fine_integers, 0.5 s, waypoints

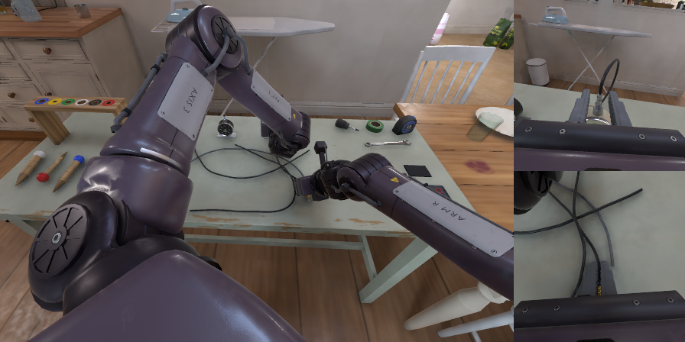R 514 302 16, 28 57 -78, 90 -44 0, 4. L 619 534 102, 62 76 -18, 77 -63 0, 28. Camera 110 63 546, 46 51 -72, 74 -67 0
51395,30158,1560,-22638,-14060,-8012,393,61934,53367,10247,-18663,-8890,-15592,2786

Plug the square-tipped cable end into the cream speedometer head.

51444,30180,1355,-22642,-14078,-7991,2591,60325,51305,10881,-18822,-8849,-15564,2786
